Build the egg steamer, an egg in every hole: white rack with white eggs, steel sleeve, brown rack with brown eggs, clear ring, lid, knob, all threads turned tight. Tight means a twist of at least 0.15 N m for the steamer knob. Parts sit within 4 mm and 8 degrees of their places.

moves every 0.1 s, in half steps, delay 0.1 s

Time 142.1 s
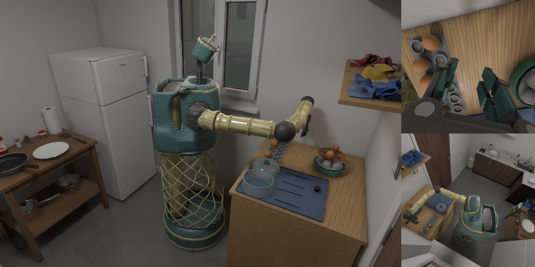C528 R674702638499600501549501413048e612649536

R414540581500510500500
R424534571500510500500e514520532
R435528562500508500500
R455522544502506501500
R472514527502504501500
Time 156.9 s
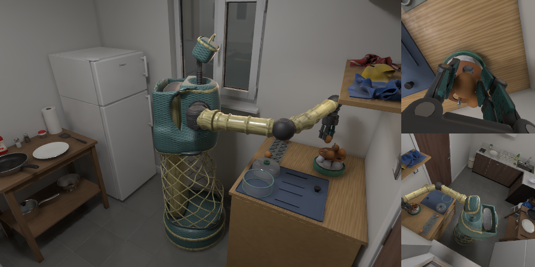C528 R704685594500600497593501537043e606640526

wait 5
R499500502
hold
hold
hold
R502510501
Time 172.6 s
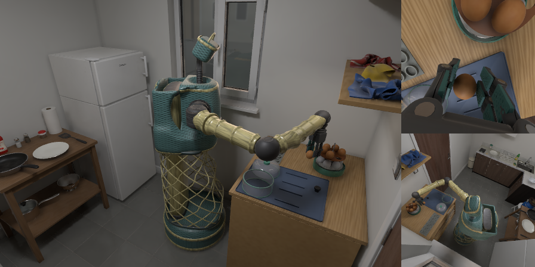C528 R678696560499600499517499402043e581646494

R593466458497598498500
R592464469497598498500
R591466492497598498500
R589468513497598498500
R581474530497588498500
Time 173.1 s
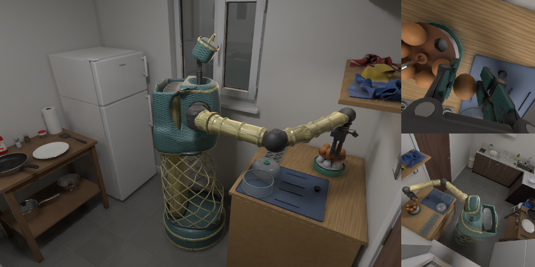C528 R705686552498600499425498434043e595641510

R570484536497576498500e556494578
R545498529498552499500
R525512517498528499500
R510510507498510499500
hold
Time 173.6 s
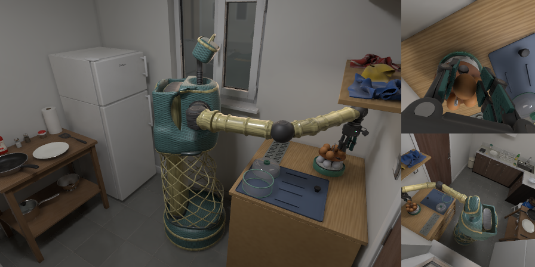C528 R716685557497600499405497470043e604641522

R500498507
R499498504
hold
hold
R498500499
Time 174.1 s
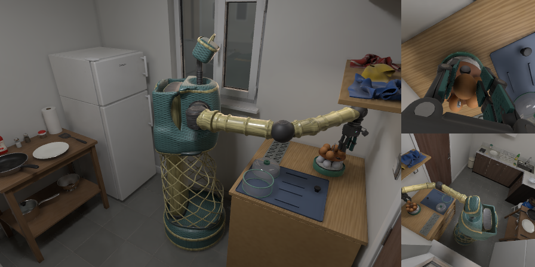C528 R717685558497600499405497470043e604641522

hold
R500498500
hold
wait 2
R498510503
R497526505
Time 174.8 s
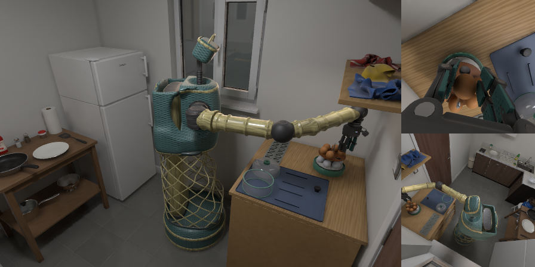C528 R716686558497600499405497470043e604641522

R498544503
R499554502
R499552502
R499542502
R499526502
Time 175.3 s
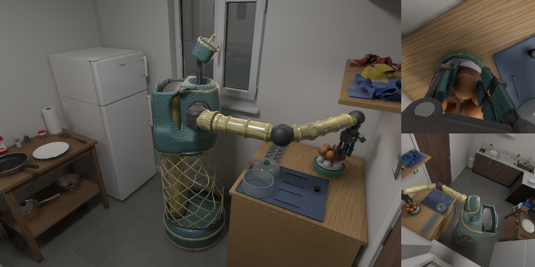C528 R716698558497600499405497470043e604647521

R499516502500500500511
R499508502
hold
hold
hold
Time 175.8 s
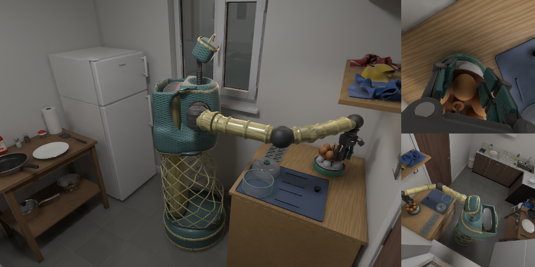C528 R716701558497600499405497470054e604648521

hold
hold
hold
R499498502
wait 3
R500486503
R500470503
R499444502
R491424499
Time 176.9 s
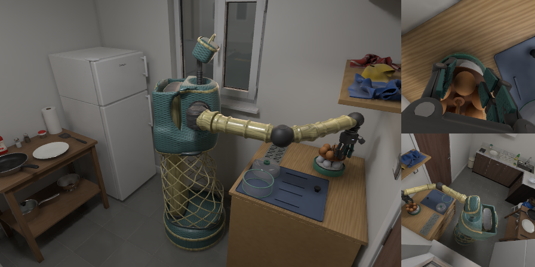C528 R716695558497600499405497470054e604645521

R460420491500504500500e472468463
R425438482500506500500e447480429
R399476471500506500500e429496406
R388512468500506500500e424514403
R385530469499506502500
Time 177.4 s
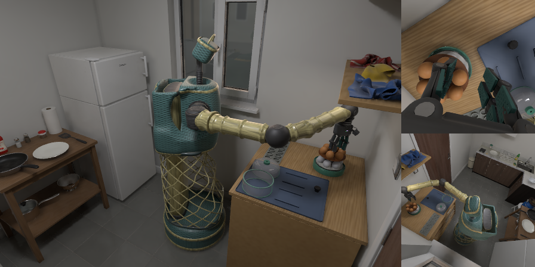C528 R693685553499600498403498475054e589641503

R383532472499504502500
R380534470497504500500
R381532468496506499500e409516427
R382532469493504500500e414518435
R382532469490504500500e414512442
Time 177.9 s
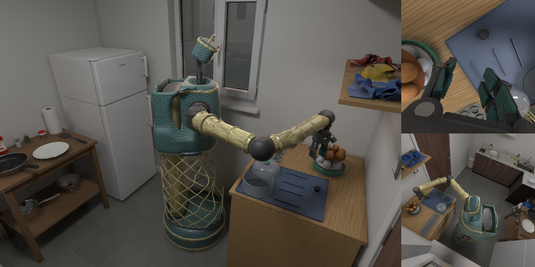C528 R665693546500600493402499479054e565646482

R382528469486504500500e415504448
R380534470484502499472e416514453
R384530468481500496500e417506459
R382534467478500497500e417508462
R382532469476500496500e420508468
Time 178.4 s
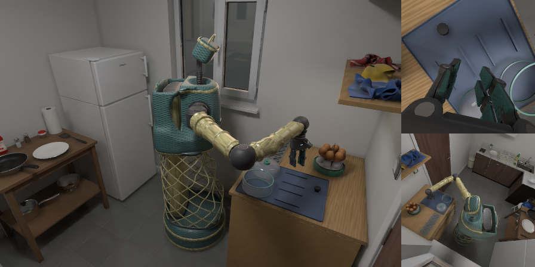C528 R630701536505597475402499480026e542648470

R385530469475502494500e422506472
R395530473478502497500
R412520475482500497500
R438518484487500498500
R462512491491500499500
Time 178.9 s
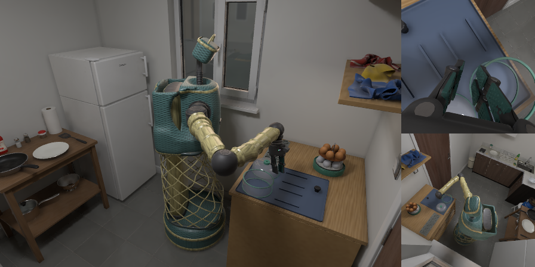C528 R607708530509591459402501480026e524649464

R482506497494500501500
hold
hold
hold
R495504504
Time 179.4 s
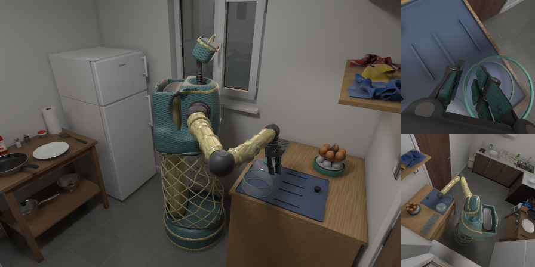C528 R606708530508590458402500480026e522650464

R491512506
R492526504
R493532503
R496528502
R499518502
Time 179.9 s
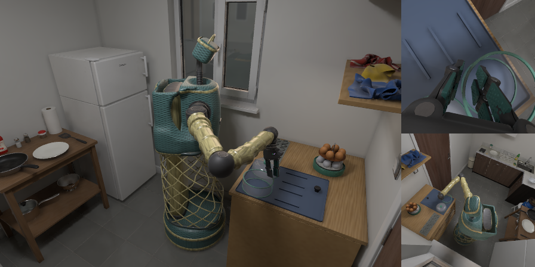C528 R604715531508590458402500481026e522651464

R502508501
hold
hold
R499500502500500500474
hold
hold
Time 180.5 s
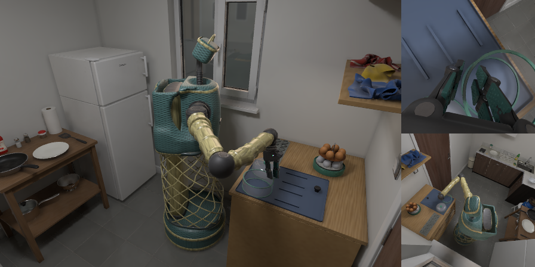C528 R604716531508590458402500481020e522652464

hold
hold
hold
R499488502e500504500
R499476502
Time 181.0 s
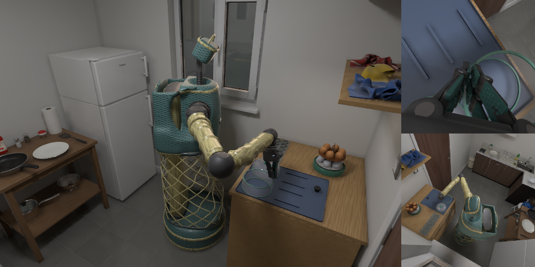C528 R604715531508590458402500481006e522652464

R500462500
R502450501
R500454503
R499470502
R500486500
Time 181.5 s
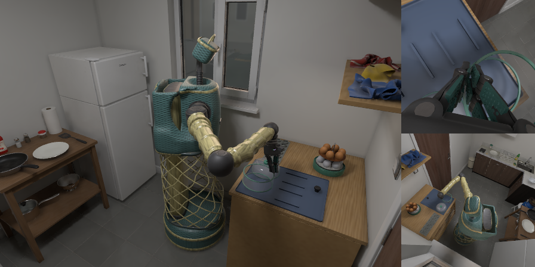C528 R604705531508590458402500480006e521649464

hold
hold
hold
R502486504
R507472507499498502500
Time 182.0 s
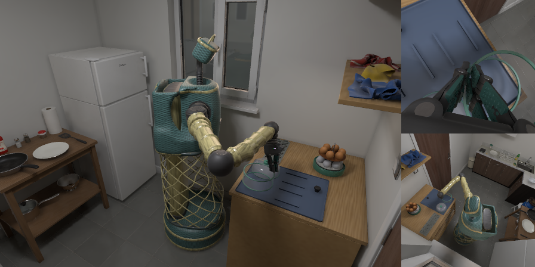C528 R605704531508590458402500480006e522648464

R526456518500492503500
R548446533502486501500
R571448549500478500500e576482524
R590454560498472499500e591486530
R598462566500470500500
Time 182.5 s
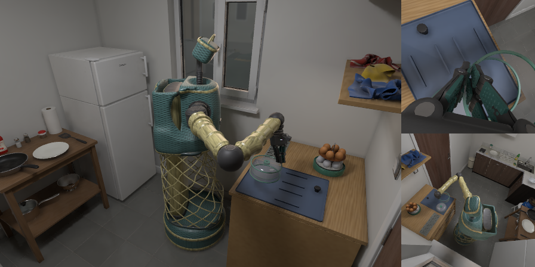C528 R620691540515590460406500465006e538644469

R600462567500470500500
R600460567498468499500
R598460569500468497500
R598462569501468498500e577484547
R600462567500468500500
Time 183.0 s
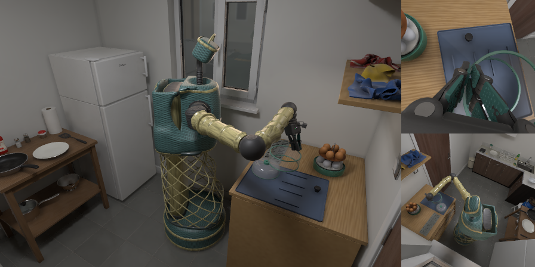C528 R649680560526591467422500437006e561637481

R601462565500470500500
R600460567501470498500
R597460567500468497500
R598462566500468497500e564486559
R598462566501470498500e561490560
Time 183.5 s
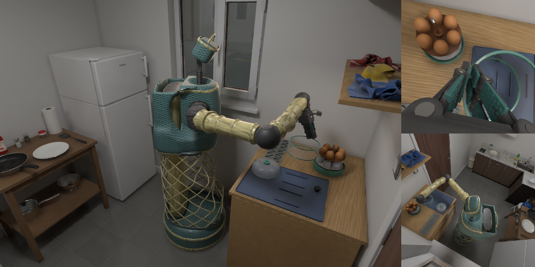C528 R674671576534591475441500419006e581632496

R600462567501470498500e560488564
R600460567500468497500e558484567
R600464567500468497500e555488568
R600472567500468497500e555492572
R598488566498470499500e552500573
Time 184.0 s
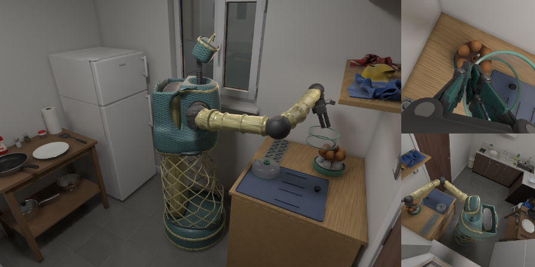C528 R701662593540591486467501406006e597629515

R578520552498476499500
R555544536501484498500
R529546515501490498500
R510532502
R500518500
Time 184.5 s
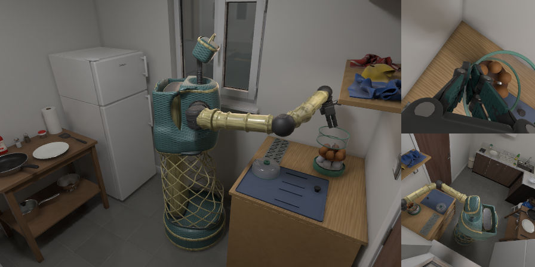C528 R714670602542591493480501402006e604633524

hold
R498498499498500499500
hold
R500500497
R505502489
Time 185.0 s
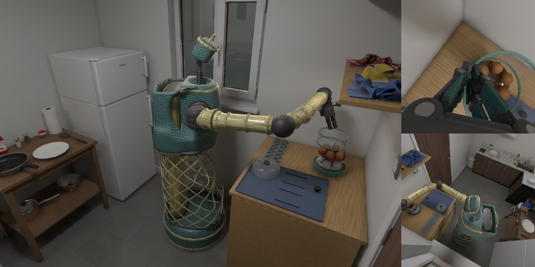C528 R714671602542590492480501402006e604634523

R511506481
R514520473
R514538473
R509552484
R502558497
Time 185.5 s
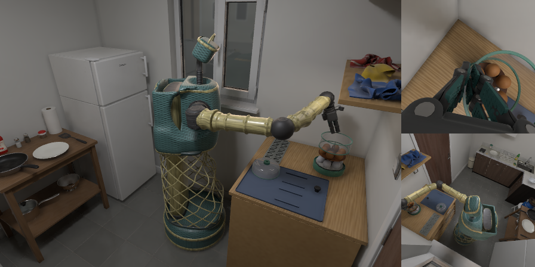C528 R717679596542590493480501402006e603638521

R499550502e503528500
R498538503e501526498
R497534500499500502500
R499532502
R498538503493500503500
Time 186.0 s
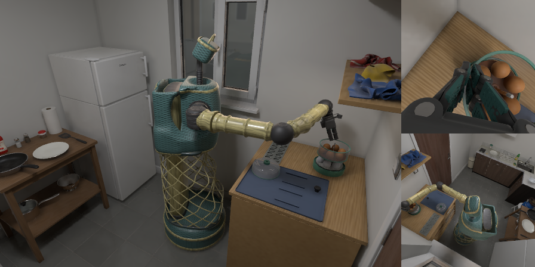C528 R717691596542591492480501402006e603644521

R499544504489500502500
R499544504487500501500
R499538504489500502500
R499526502492500501500
R500516500
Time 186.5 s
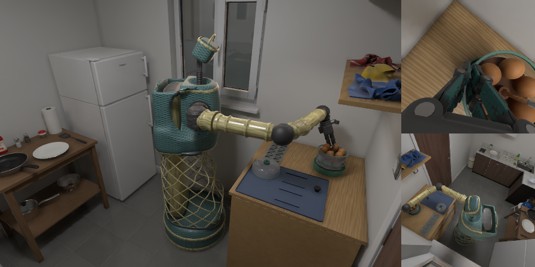C528 R717702597540590484480491402006e606646524

hold
hold
R499498502
hold
R499500502500500500510
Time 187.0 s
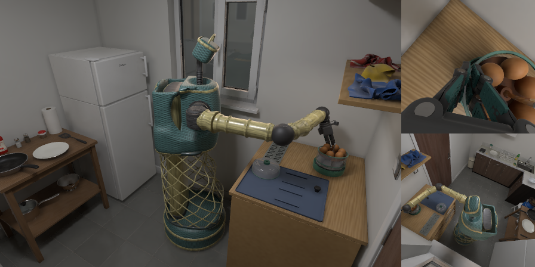C528 R717702597540590484480491402006e606647524

R500500500500500500505
hold
R500500500
hold
hold
R501488506
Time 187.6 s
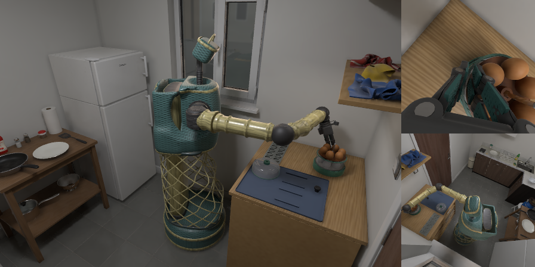C528 R717702597540590484480491402011e606646524

R498472513502500501500
R491454530504500508500
R476450549506498519500e515482530
R442476562510492534500e515496527
R411510562516488547500e512518518
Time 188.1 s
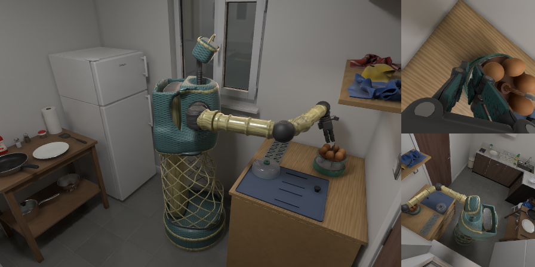C528 R713693605531594488482494402011e608643529

R388526534514480544500
R378528500509472533500
R376522472505470521500
R378520459502468514500e446518416
R382520449501466508500e440522414
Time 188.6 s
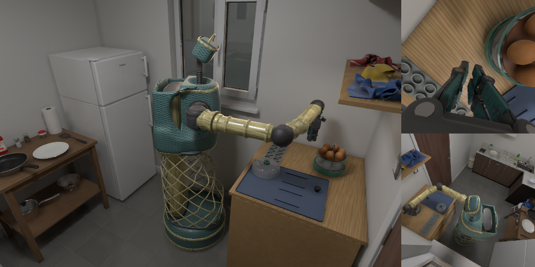C528 R683699608504600499505499400011e600648515

R384520443501466506500e429514409
R383516440500466503500
R383516440499466504540e422514416
R385516442499466504540e420516422
R385518442499466502540e415510426
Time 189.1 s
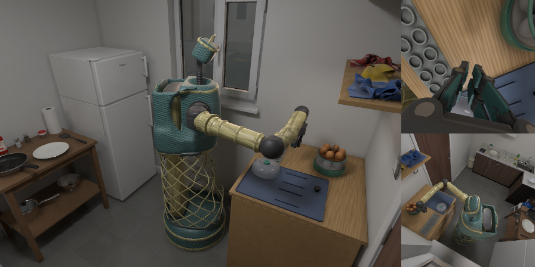C528 R652704593501600500536500407023e579651493

R385518442499468502500e409506427
R384516443500468503500e406508435
R384518443499466504500e403508437
R386518443499466504500e397504441
R397514448500470503500e402506451
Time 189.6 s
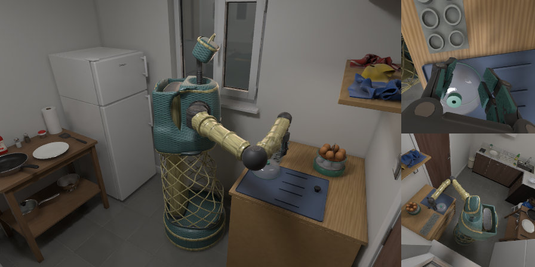C528 R621708578501600500563500422054e553653475

R410512457499474502500e410504457
R436510470499482502500e435502471
R462506481499488502500e460500484
R484504491
R494500498
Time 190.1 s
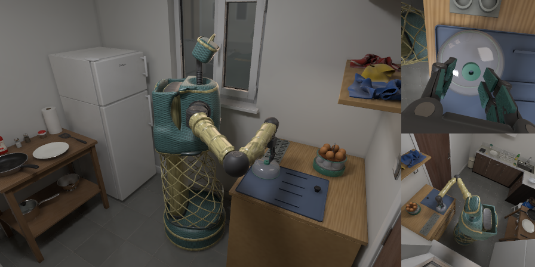C528 R604711569500600500576500435054e538654468

hold
hold
R507504500
R514510498
R512520496
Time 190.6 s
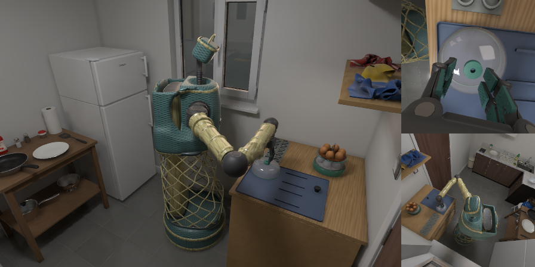C528 R605712569500600500576500435054e538654469

R508528499
R503524500
R500516500
hold
R499502502
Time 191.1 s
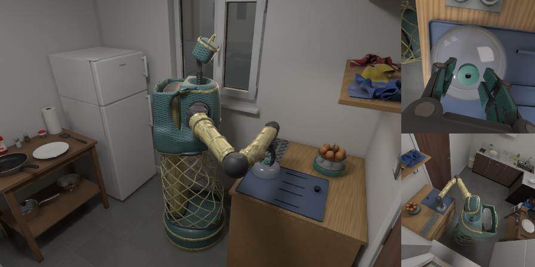C528 R606717568500600500576500435054e539656469

hold
R502500501
R502498501500500500478
hold
hold
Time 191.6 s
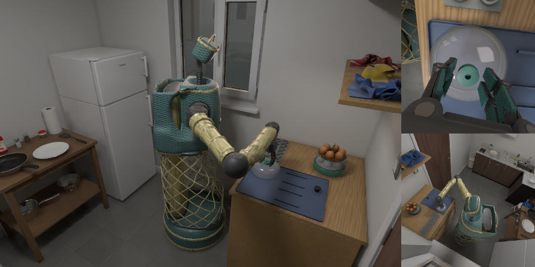C528 R606717568500600500576500435037e539656469

hold
hold
R499500502500500500494
hold
hold
R500500500
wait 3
R500502500
hold
hold
R502488501
R507472500
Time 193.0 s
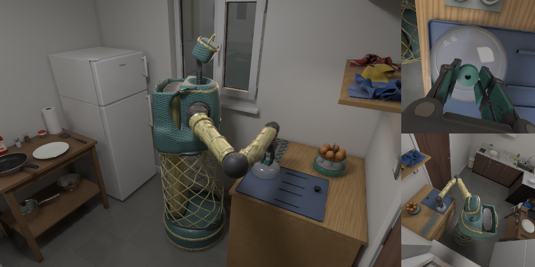C528 R606717568500600500576500435037e539655469

R538456502e523492509
R570448505
R595442507
R609434508
R612430507e575472540
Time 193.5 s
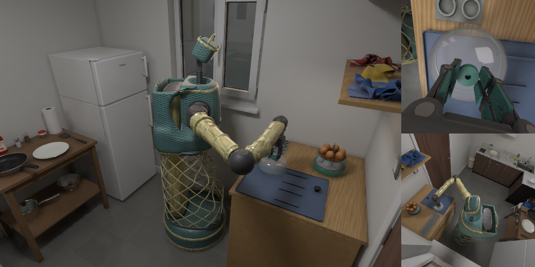C528 R622704569499600500576501435037e552650474

R612430507e570480539
R612432507
R612432507
R612430507
R612430507e569472555
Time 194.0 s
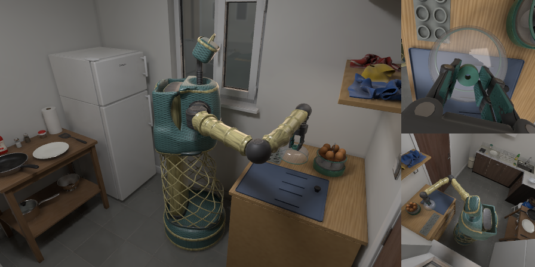C528 R652685570499600500576501435037e571642487

R612432507e570472561
R612434507e567470564
R612432507
R612434507e559436576
R615436507e559434583
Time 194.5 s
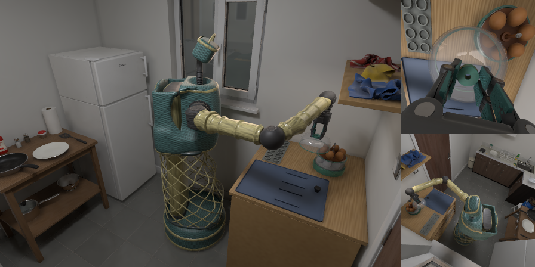C528 R683667571499600501576502435037e589631505

R613444506
R600484506
R581524503
R548540502
R517534500
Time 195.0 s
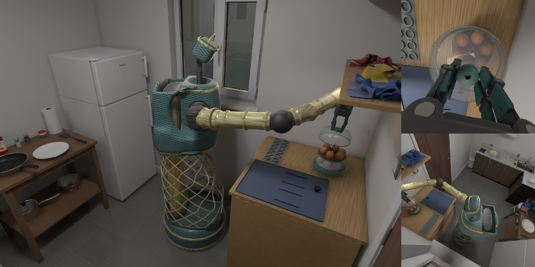C528 R709663573499600501576501435037e602627523

R500518500
hold
hold
hold
hold
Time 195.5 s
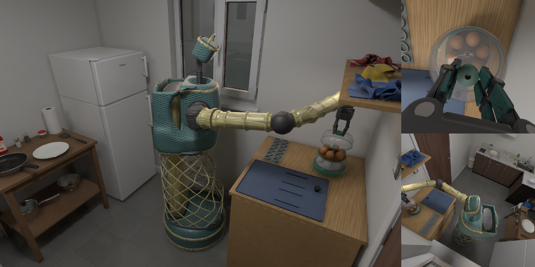C528 R709666573500600500576500435037e602628522

hold
hold
hold
R500508507
R501522513
R503544517
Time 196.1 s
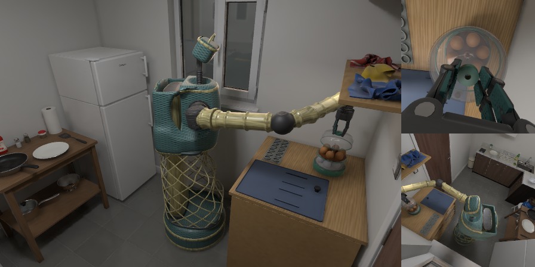C528 R709668574500600500576500435037e602630522

R503560517
R502562511
R500554503
R500540500
R499528502e502524497
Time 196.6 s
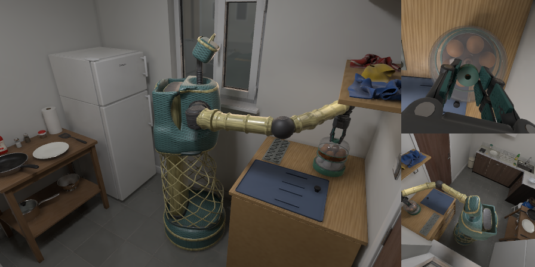C528 R710683576500600500576500435037e603636522

R499526502e502524497
R499530502e501514498
R499524502e500506500
R499530502e503516500
Re503516500
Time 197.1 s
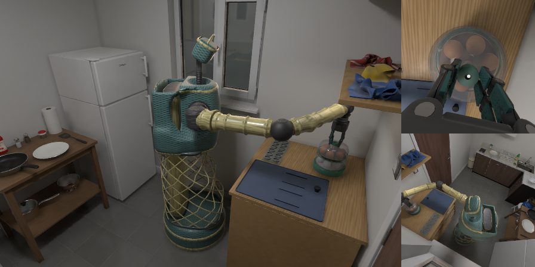C528 R710686576501600500576499435037e603639521

hold
hold
hold
R500520500
R500512500
R500506500
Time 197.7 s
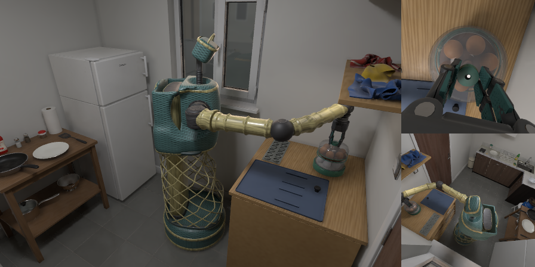C528 R710686576501600500576500435037e603639521

R500502500
R500506500
R500512500
hold
hold
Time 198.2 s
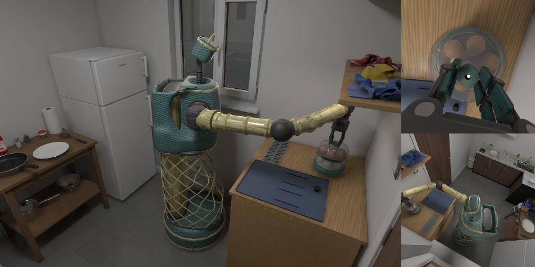C528 R710686576501600500576500435037e603639521

R500506500
R500500500
hold
R498504499
R498506499
R498506499
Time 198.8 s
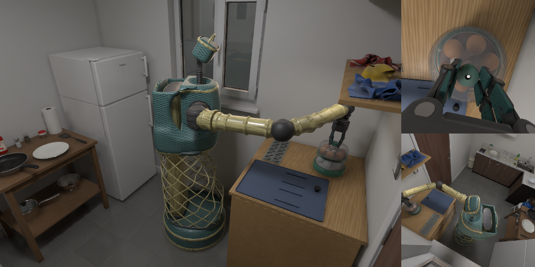C528 R710687576500600500576500435037e603639521

hold
hold
hold
R499504502
R499508502
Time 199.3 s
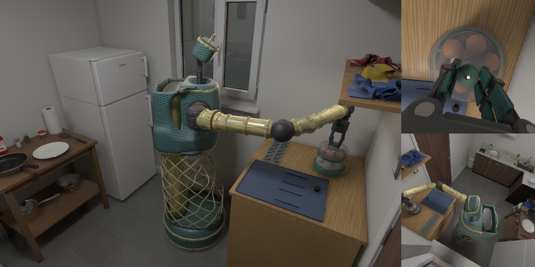C528 R710688576500600500576500435037e603639521

R500510500
R498508499
hold
hold
R497502500500500500512
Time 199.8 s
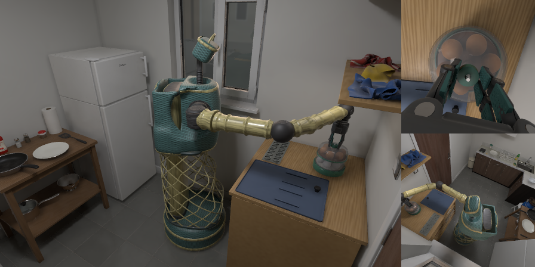C528 R710690576500600500576500435037e603640521

hold
R499502502
hold
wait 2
R500486500
R498472499
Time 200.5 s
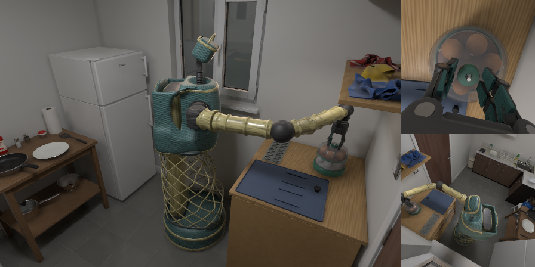C528 R710690575500600500576500435049e603640521

R485456483
R470452462
R449478433
R432516412
R426536400e424522406
